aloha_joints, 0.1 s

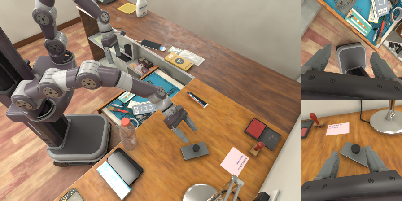R joints 1 61 -1 61 100 -34 100, 747 -326 187, 64 -56 -53, -65 -76 2, 63. L joints 7 3 8 127 30 38 133, 375 160 214, 16 -29 -94, -30 -93 23, 94. Torso joints 545. Camera 567 -681 889, 2 61 -79, 100 -2 1
[0.128, 0.060, 0.134, 2.223, 0.524, 0.660, 2.323, 1.00, 0.023, 1.073, -0.012, 1.070, 1.748, -0.587, 1.751, 0.67, 0.545]

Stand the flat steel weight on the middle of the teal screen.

[0.128, 0.060, 0.134, 2.223, 0.523, 0.661, 2.323, 1.00, 0.037, 1.179, -0.063, 0.936, 1.823, -0.641, 1.682, 0.67, 0.545]
